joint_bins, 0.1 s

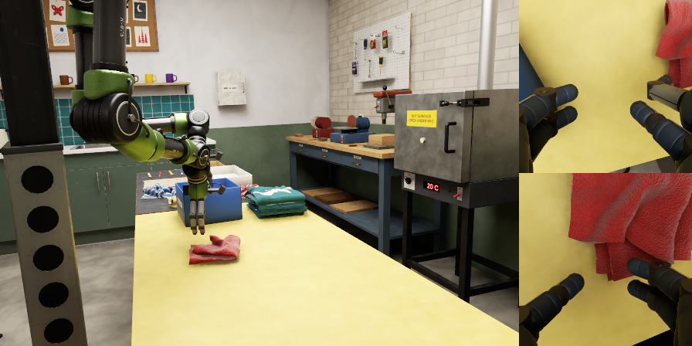R joints -40 -17 95 15 -49 152, 289 -30 869, -8 -13 -99, -48 -87 15, 40, tips 0 -29 146, 12 28 147, -12 28 146. L joints -16 -12 103 37 -101 69, 348 74 954, 9 -3 -99, -63 -77 -3, 49, tips 0 32 145, 12 -34 147, -12 -34 147. Torso joints 840. Base. Camera -111 -1113 1227, 49 86 -17, 86 -50 -4

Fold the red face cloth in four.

136 125 134 138 125 109 81 128 128 128 128 128 128 128 128 128 128 128 128 128 128 128 108 128 129 128 128 128 128 128 128 128 128 128 128 128
